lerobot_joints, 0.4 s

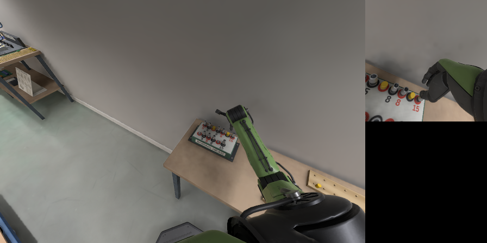R joints 14 32 94 -86 55, 520 -440 143, 2 -3 -100, 54 -84 3, 20, tips 16 29 124, 23 63 125, 6 64 125, -10 41 64. Torso joints 823. Base. Head -17 49. Camera 125 -23 755, 63 -20 -75, -30 -96 0
{"j1.pos": 14.0, "j2.pos": 32.1, "j3.pos": 94.0, "j4.pos": -85.8, "j5.pos": 55.3, "grip.pos": 20, "thumb_x.pos": 15.6, "thumb_y.pos": 29.0, "thumb_z.pos": 124.1, "index_x.pos": 23.3, "index_y.pos": 63.5, "index_z.pos": 125.1, "middle_x.pos": 6.0, "middle_y.pos": 63.8, "middle_z.pos": 125.3, "ring_x.pos": -9.7, "ring_y.pos": 41.1, "ring_z.pos": 64.3, "t1.pos": 822.7, "forward.pos": 0.0, "left.pos": 0.0, "turn_left.pos": 0.0, "pan.pos": -17.2, "tilt.pos": 48.7}

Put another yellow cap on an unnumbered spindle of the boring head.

{"j1.pos": 13.9, "j2.pos": 32.1, "j3.pos": 94.1, "j4.pos": -85.8, "j5.pos": 55.3, "grip.pos": 20, "thumb_x.pos": 16.1, "thumb_y.pos": 29.1, "thumb_z.pos": 123.5, "index_x.pos": 23.4, "index_y.pos": 63.3, "index_z.pos": 125.1, "middle_x.pos": 6.0, "middle_y.pos": 64.4, "middle_z.pos": 124.9, "ring_x.pos": -9.9, "ring_y.pos": 40.2, "ring_z.pos": 66.1, "t1.pos": 822.7, "forward.pos": -0.5, "left.pos": 0.0, "turn_left.pos": -0.3, "pan.pos": -17.0, "tilt.pos": 48.7}
